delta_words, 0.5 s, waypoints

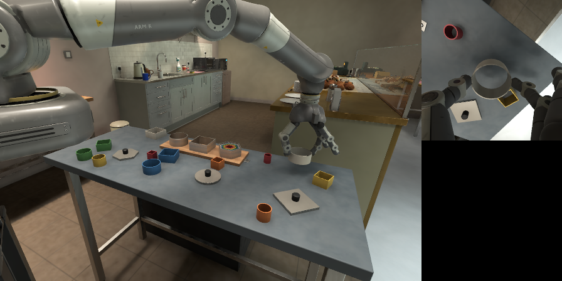R 331 327 719, 1 100 0, 100 -1 6, 73, tips 0 -50 176, 30 113 166, 0 46 178, -30 113 166. Base. Camera 1271, 0 38 93, 100 0 0

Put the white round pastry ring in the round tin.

R left 101 up 36 away 50 tipaway 0 close 15t500504500i500498501m500495499r500497502 B500500500
